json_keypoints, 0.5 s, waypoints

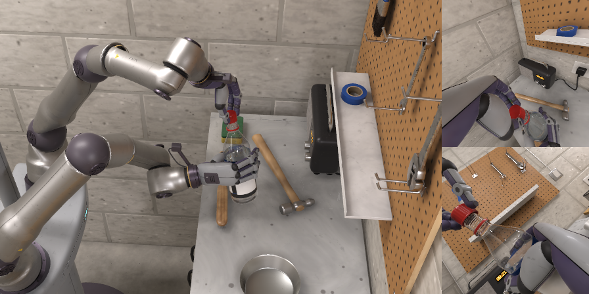R 624 113 163, 66 75 -2, 72 -63 29, 33, tips 13 17 135, 24 71 137, 5 63 137, -14 72 133. L 568 113 291, 20 -22 -96, -34 -93 14, 24, tips 16 -34 136, 25 -74 138, 6 -75 137, -14 -71 134. Camera 643 -985 1313, -6 69 -72, 100 9 0
{"right": {"points": [544.8, 23.7, 165.8, 605.4, 130.1, 155.1, 643.5, 96.6, 170.7], "thumb": [12.7, 17.3, 135.1], "index": [24.2, 70.5, 137.3], "middle": [5.5, 63.3, 137.1], "ring": [-13.7, 71.8, 132.7]}, "left": {"points": [543.9, 139.2, 405.9, 560.8, 92.7, 294.3, 575.7, 134.1, 288.1], "thumb": [16.0, -33.9, 135.6], "index": [24.5, -74.3, 137.6], "middle": [5.5, -75.5, 137.3], "ring": [-13.6, -71.1, 134.1]}}

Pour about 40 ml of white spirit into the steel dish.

{"right": {"points": [544.6, 23.1, 167.1, 610.2, 125.0, 158.6, 638.1, 100.7, 169.4], "thumb": [18.2, 40.2, 133.2], "index": [23.3, 55.3, 132.9], "middle": [5.5, 57.8, 134.3], "ring": [-13.8, 72.5, 132.7]}, "left": {"points": [546.1, 138.7, 406.0, 564.9, 99.7, 293.1, 574.7, 127.4, 289.1], "thumb": [22.1, -68.0, 120.6], "index": [22.5, -50.4, 128.6], "middle": [5.5, -61.6, 131.3], "ring": [-13.8, -71.1, 134.1]}}
